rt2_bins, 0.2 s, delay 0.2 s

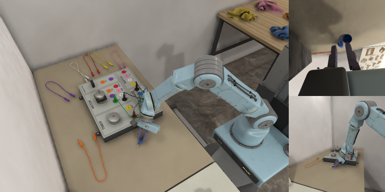R 562 -233 21, 54 34 -77, -53 85 0, 20. Base. Camera 795 253 918, -32 -59 -74, -87 49 -2

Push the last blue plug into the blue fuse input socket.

0 127 128 128 128 128 128 253 128 128 128
